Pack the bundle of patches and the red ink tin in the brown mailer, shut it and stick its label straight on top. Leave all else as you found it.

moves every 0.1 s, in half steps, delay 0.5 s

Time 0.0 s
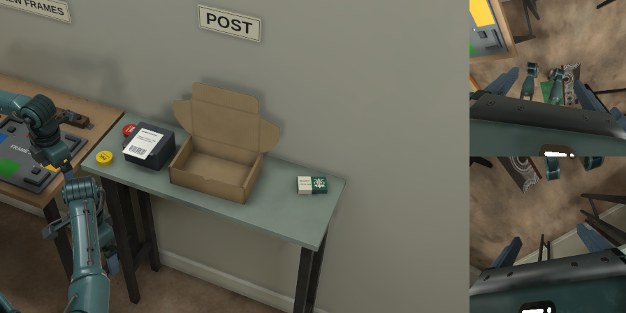C545 R420774446500600499429500571110e434731373 L386769505500600500570500429110e318726533

hold
R500500502
R502500506502500500500
R507502514506498498500
R512504523510496497500
R514504531514496497500
R519504541518496495500
R526504548521494492500e502504504
R530502556525490490500e502504504
R535498564529490488500e504506506
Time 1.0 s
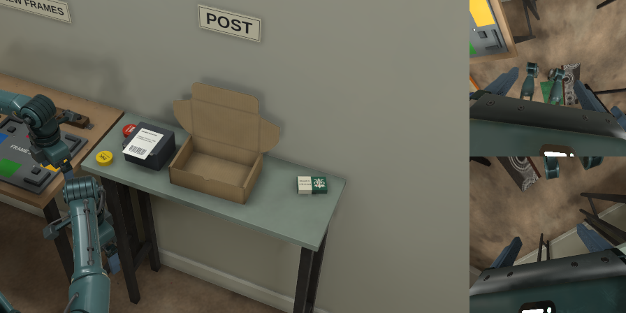C545 R421774449501600502429499570110e434732374 L386769505500600500570500429110e318726533

R541496571533488485500e507508508
R546492575535486481500e507510508
R548486579536484477500e507512510
R550480582538480475500e509514509
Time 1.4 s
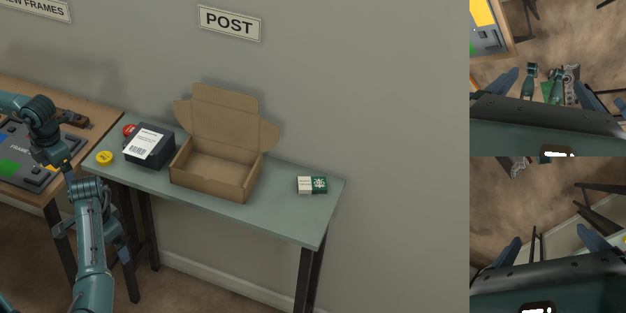C545 R426775458505598517426492566110e435733375 L386769505500600500570500429110e318726533

R552474584540478471500e509514509
R550468582539476465500
R548462579541474461500
R544456577541472457500
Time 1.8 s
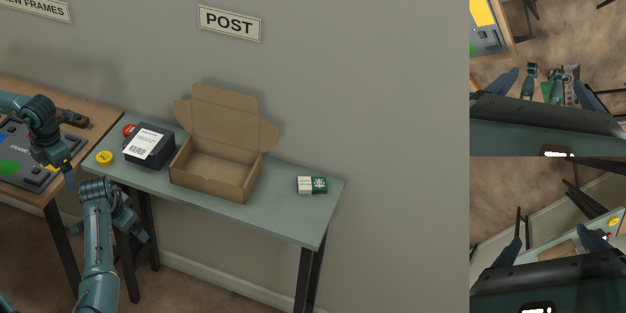C545 R435774474513590541418487556110e437735377 L386769505500600500570500429110e318726533

R539450571540470451500e509518511
R527448566540468447500e507514510
R516448557538466443500
R504450550538464439500
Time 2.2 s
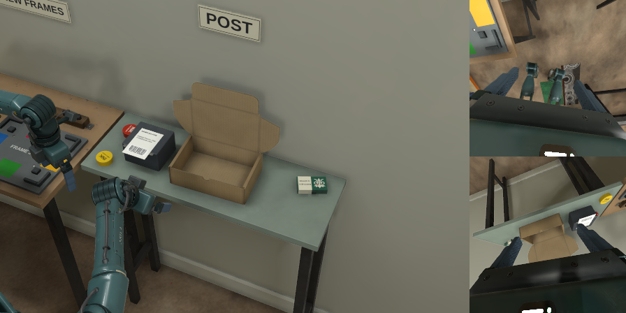C545 R446768492522570568407494537110e439738380 L386769505500600500570500429110e318726533

R491452543535462433500
R476454534533460427500
R462458523532458419500
R449466514531456411500
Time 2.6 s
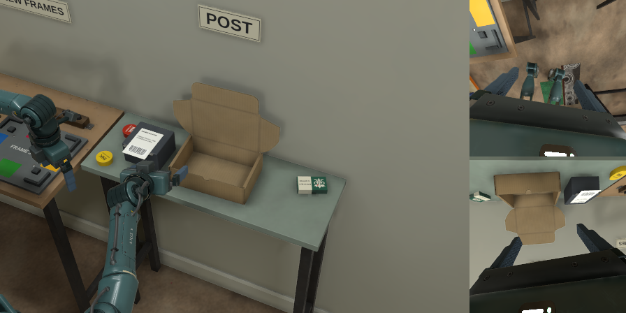C545 R453758507523538590404522516110e441742383 L386769505500600500570500429110e318726533

R436478505531456401500e505516518
R428490497528454396500e505516520
R429504489526456394500
R435518485524458394500
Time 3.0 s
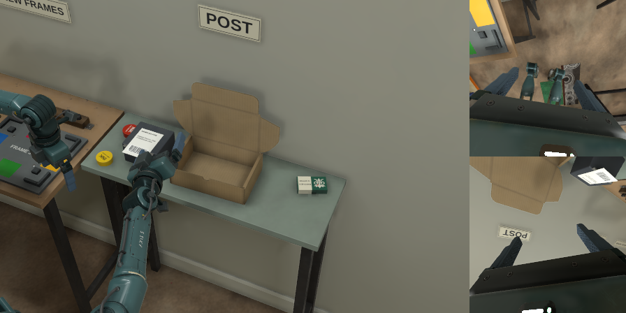C545 R450748516505505600425566500110e442745386 L386769505500600500570500429110e318726533

R445536482520458396500
R460548479516458398500e498492522
R476558476513458401500e498492522
R494564470509458405500e498492522
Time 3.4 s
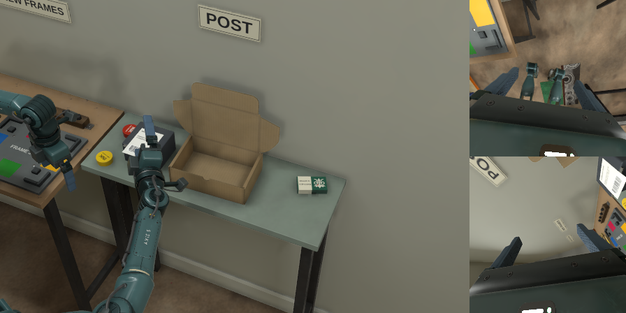C545 R434744516463494593501600506110e443748390 L386769505500600500570500429110e318726533

R510568467503458411500e496488520
R525570464498458416500e496488520
R537564463494458422500e494486521
R549558460489460429500e494488521
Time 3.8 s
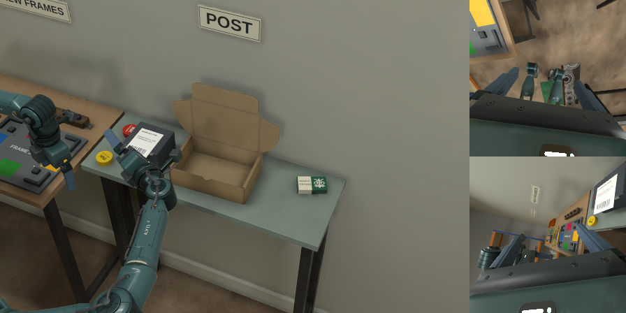C545 R425753512441517579559576527110e443746395 L386769505500600500570500429110e318726533

R557550458485464435500e496492520
R561542455482466441500e495492516
R563534455480470447500e495490514
R563524455478474453500e495490512
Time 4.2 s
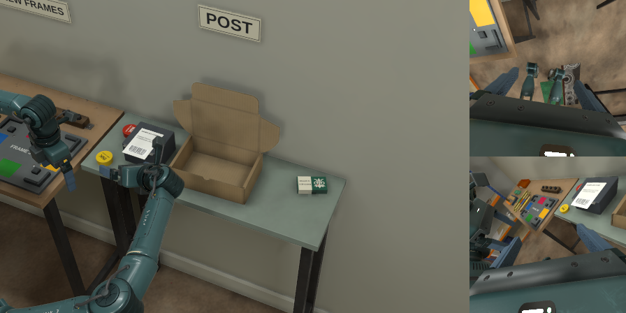C545 R430769503444560557580522556110e442744399 L386769505500600500570500429110e318726533

R561516455477476460500e495494514
R555508458477478466500e495494512
R549502462480482469500e495492510
R543498465480486473500e497494508
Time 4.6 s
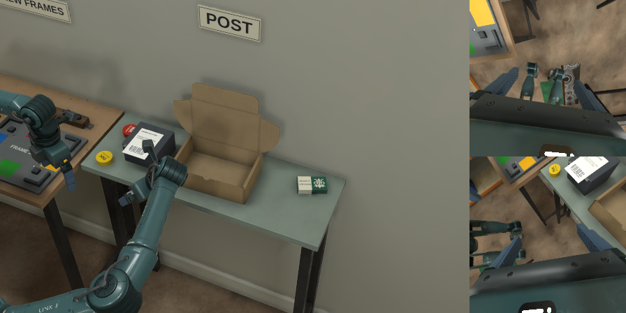C545 R441777494461584537568499573110e441742403 L386769505500600500570500429110e318726533

R538496469482488479500e497496508
R530496474485492485500e497496508
R524496478487494487500e496494504
R517496485491494491500e498496504
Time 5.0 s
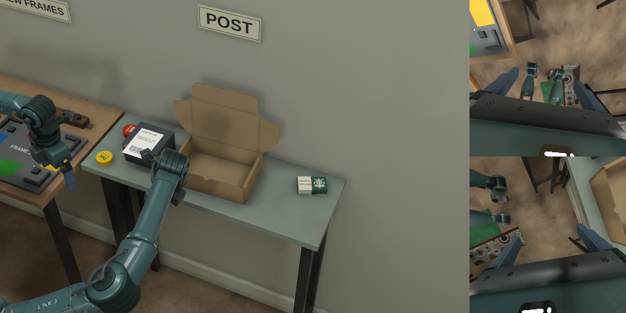C545 R454780485483597518552494585110e440740405 L386769505500600500570500429110e318726533

R511496489494496494500e500500504
hold
hold
hold
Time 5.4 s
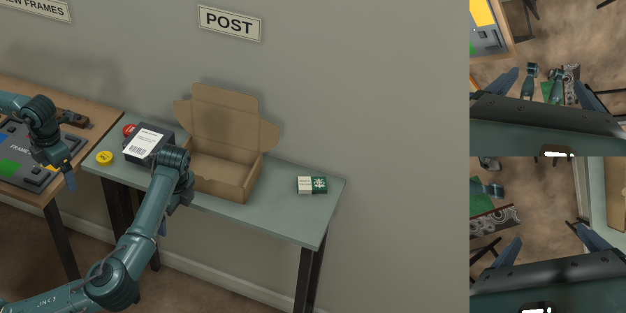C545 R463779478497600503544498590110e439739406 L386769505500600500570500429110e318726533

hold
B501499501
B502496503
B504492505
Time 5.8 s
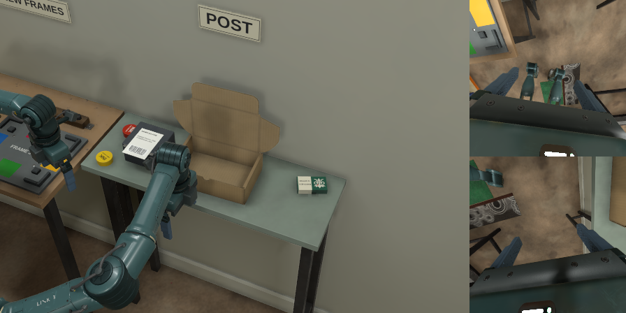C545 R464778476500600500542500591110e439739407 L386769505500600500570500429110e318726533

B507489507
B509486509
B510483510
B512479512
B514477514
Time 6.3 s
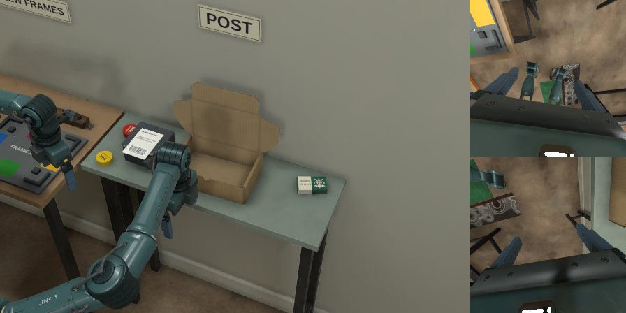C545 R465778477500600500541500591110e441739407 L387769505500600500571500430110e318726533

B515474516
B516473518
B518470519
B520468520
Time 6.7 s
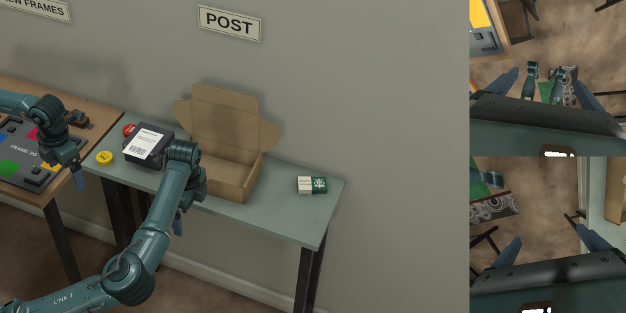C545 R472778479500600500539500592110e450739409 L393769505500600500573500432110e323726531

R502502500 B521467521
B521465522
B522464523
B523463524
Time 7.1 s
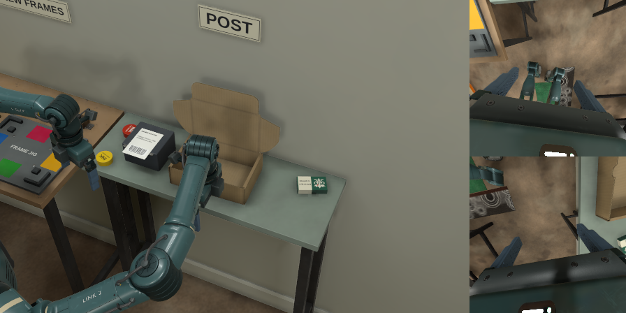C545 R482778484500600500534500594110e464739413 L402769505500600500577500436110e331726527

B523462524
B523462524
B523462524
B523462524
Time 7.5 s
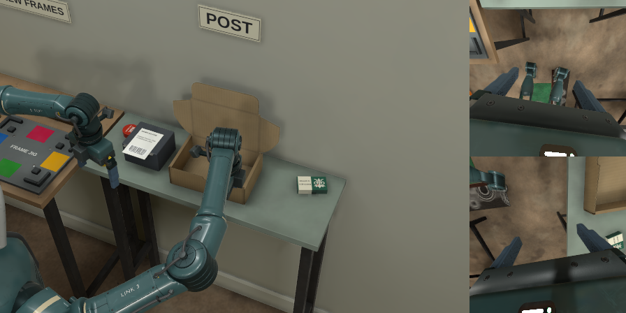C545 R496778491500600500527500596110e482739418 L414769507500600500581500441110e342726524

B523462524
B523463524
B522464523
B521466522
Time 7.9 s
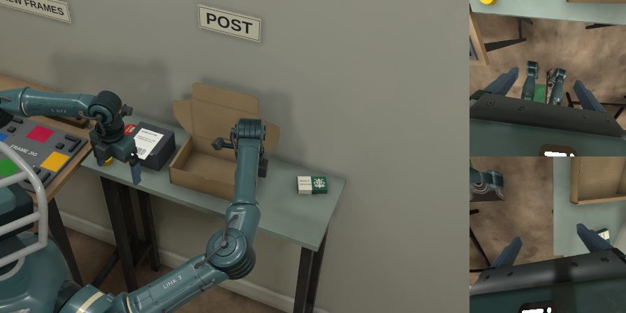C545 R510778499500600500520500598110e501739426 L427769509500600500585500447110e354726521

B520467520
B519469519
B518471519
B517473518
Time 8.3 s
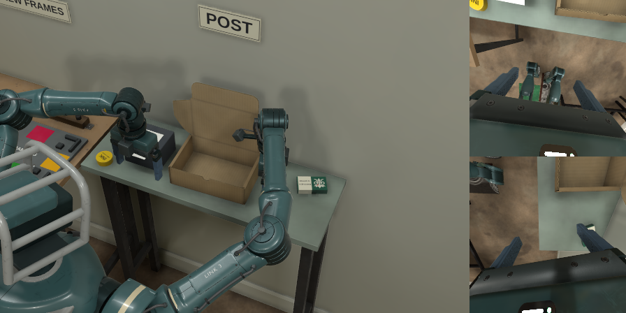C545 R522779509500600500513500599110e520739435 L439769512500600500589500454110e365726519

B515475515
B513478513
B511481512
B509484511
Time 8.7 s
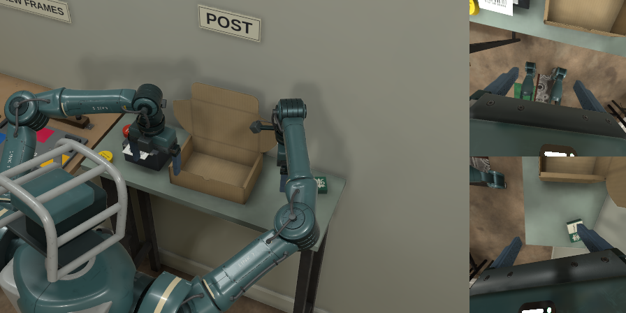C545 R534779518500600500506500600110e534739443 L451769516500600500592500460110e375726518

B508486509
B506489506
B504493504
hold
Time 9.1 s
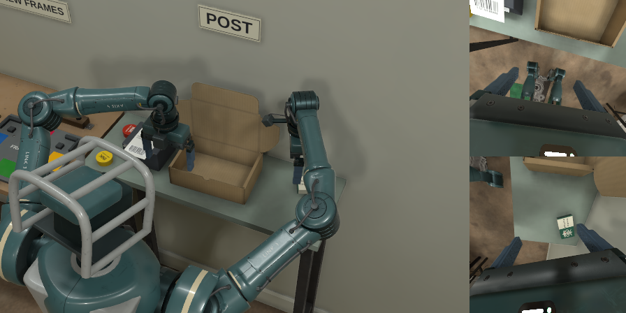C545 R540779524500600500502500600110e545739450 L457769518500600500593500463110e383726517

hold
hold
hold
hold
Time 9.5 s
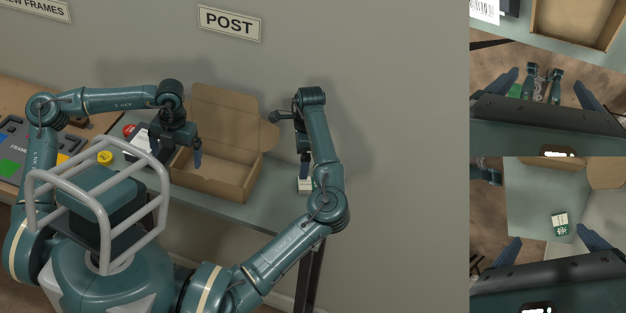C545 R543779527500600500500500600110e549739453 L460769520500600500594500465110e386726517

R502504504500500500466 L489504519500494500463
R505508508 L475510540500488500500
R505510510 L459516565500482500500
R507510510 L448520582500476500500
R507510510 L445522590500474500500
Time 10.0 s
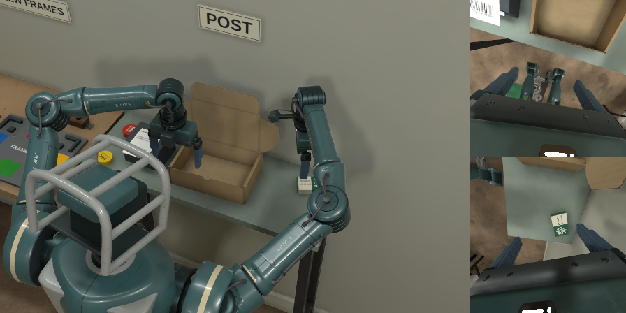C545 R543779527500600500500500600110e549739453 L460769520500600500594500465110e386726517

R507512512 L445522590500474500500
R509518513 L445522590500474500500e472516504
R511524515 L445522592500472500500
R511528517 L445522590502472500500
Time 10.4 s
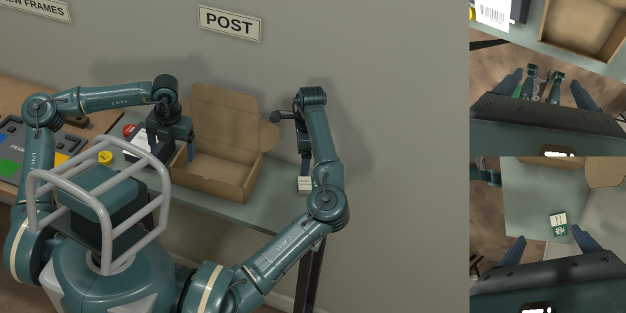C545 R544780528500600500500500600082e549740455 L454771531500600500597500475086e379729519

R511530517 L445522590502474502500
R511530517 L445522590500474500500
R511528515 L447522590500474500500
R507522512500500498500 L445522592502474500500
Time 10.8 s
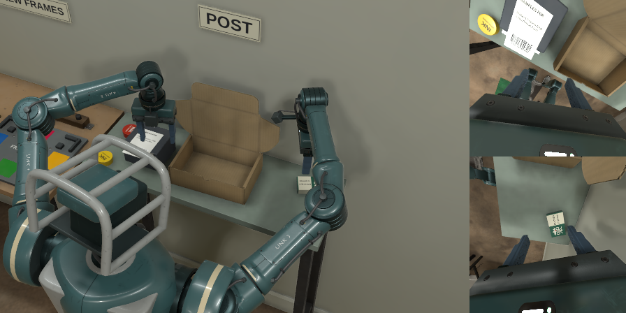C545 R546784531500600500500500600076e548742457 L441776551500600500600500495073e373734521

R502516506 L446524588502472500500
R500516502 L450534584502470502500
R502516500 L456546578500468502500
R502514500 L472550552500472500500
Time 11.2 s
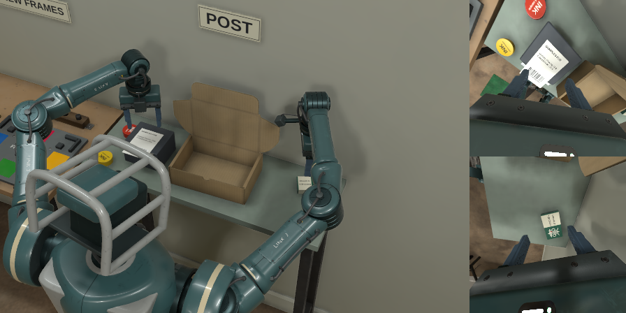C545 R548791535499600500500500600076e546746460 L427782573500600499598500519073e373739523

R502512502 L488546525502480500500
R500506500 L497526508
hold
R500500500 L502500500
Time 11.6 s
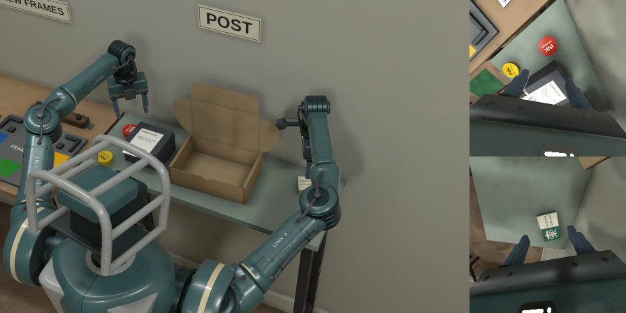C545 R549794536500600500500500600076e546747461 L416789591500600499591501540073e382746526

hold
hold
hold
R500514500 L500512500
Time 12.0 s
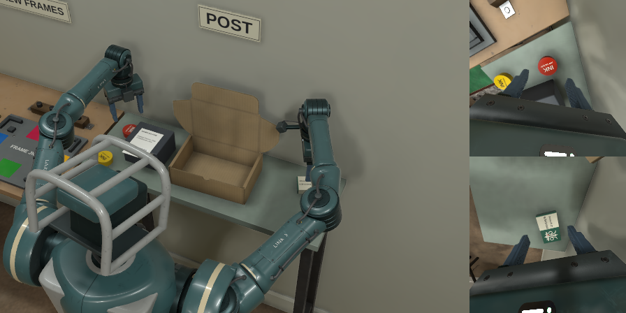C545 R549796536500600500500500600076e547748461 L414796595500600500588500548073e384749527

R500528502 L500528500
R502550504 L500550500
R500562504 L500564500500498500500
R500560502 L500560500
R500546500500500500478 L500544500500500500479
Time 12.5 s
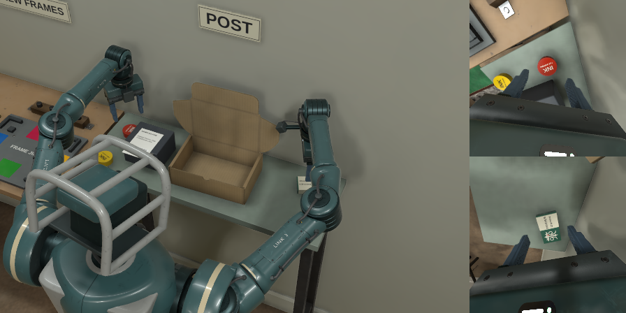C545 R549797536500600500500500600076e547748461 L414796595500600500588500548073e383750527

R502532500 L498530500
R500520500 L498518500
R500508500 L500510500
hold
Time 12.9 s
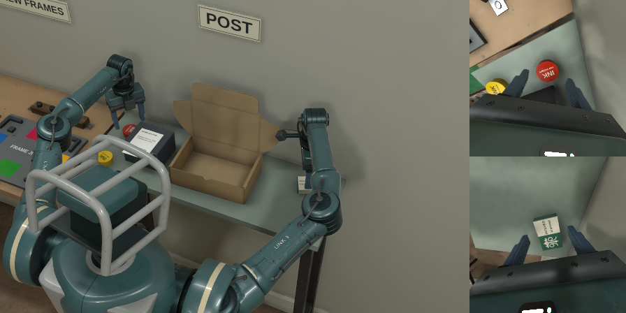C545 R549809537500600500500500600076e548754461 L414808595500600500587500549073e381755528

hold
hold
hold
R500500500500500500496 L500498500500500500496
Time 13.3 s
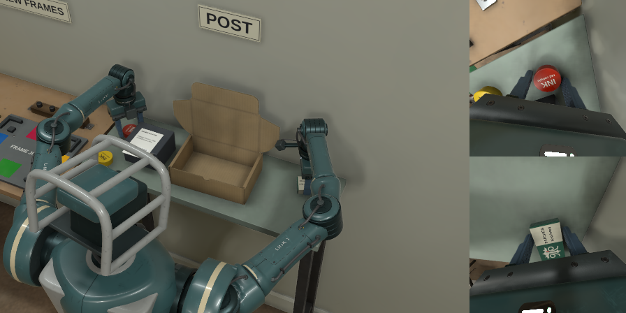C545 R549814536500600500500500600054e548756461 L414813595500600500587500549052e380757528

hold
hold
R500500500500500500496 L500500500500500500496
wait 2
R500494500 L500498500
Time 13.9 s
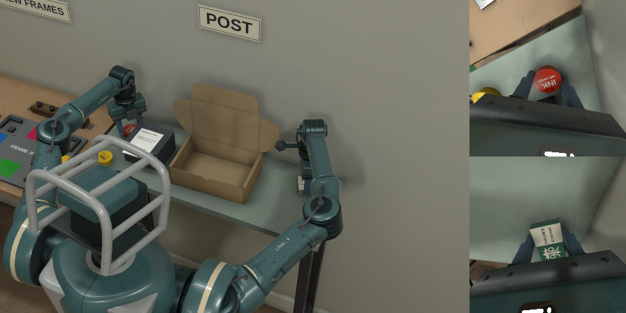C545 R549814536500600500500500600052e548756461 L414813595500600500587500549050e380757528

R500482500 L500494498
R495460488500502500500 L500492498
R485434465500506500500 L500490500
R478418449500510500500e524450452 L500490500
R474412446500512502500 L500490500
R455424459500512502500 L498490498
R427446483498514502500 L498488494500498500500
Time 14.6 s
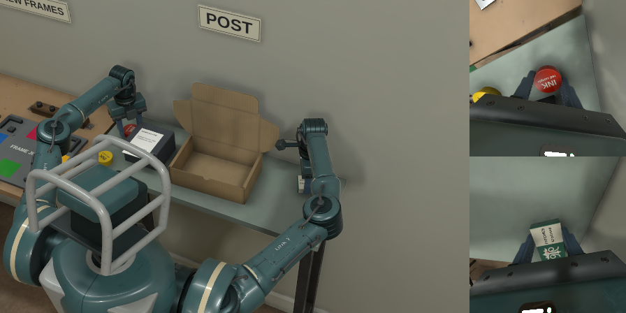C545 R549811536500600500500500600052e549754460 L414813595500600500587500549050e379757528

R406470509498514500500 L495484488e482480495
R400488528498512500500 L493480484500496500500
R398496534500512500500 L493478482500494500500
R398500536500512502500 L495478480500494500500
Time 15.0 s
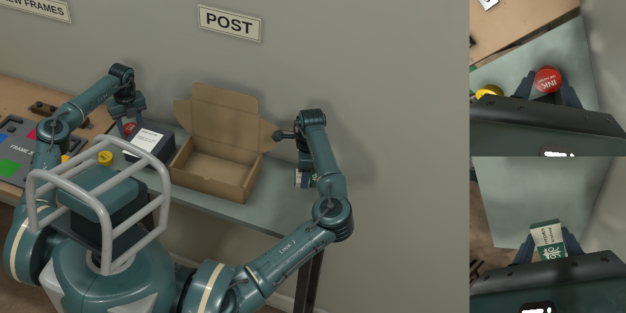C545 R544794526500600501508499600052e553745451 L414811594500600500587500549050e380756528

R398500536500512502500 L493476481500496500500
R400500536500512500500 L493476481498496500500
R402510535500512500500 L493476481498494500500
R408528535500512502500 L493478481500494500500
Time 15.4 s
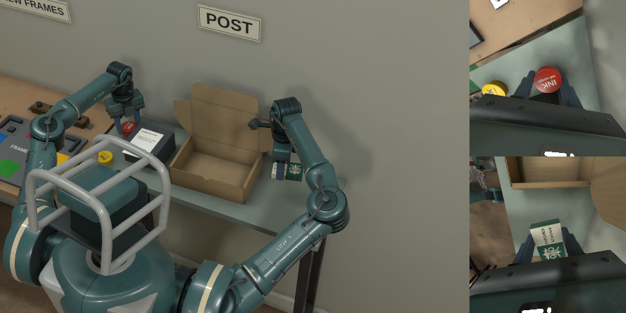C545 R521788530501600500519500598052e545741459 L413806591500600500586500551050e375752527

R430554531502510502500e453516536 L493478481500494500500
R466582523502508500500 L493478481500494500500
R491588515500506500500 L492478479500496500500
R499578508500504500500 L494476478500496500500
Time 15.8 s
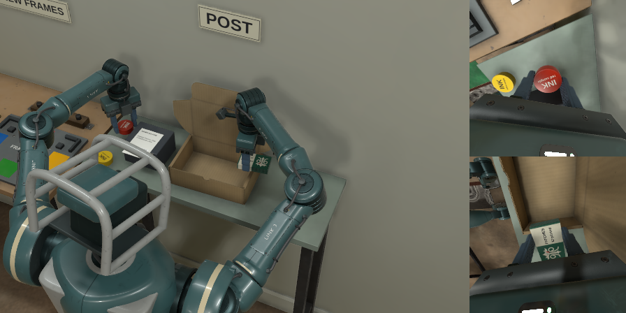C545 R502788537501600499527500596052e532740470 L411802588500600500584500554050e369748525

R500554504 L494478478500494500500
R502530502 L498480478500494500500
R502514500500502500516 L504482480498494500500
L510482479498492500500
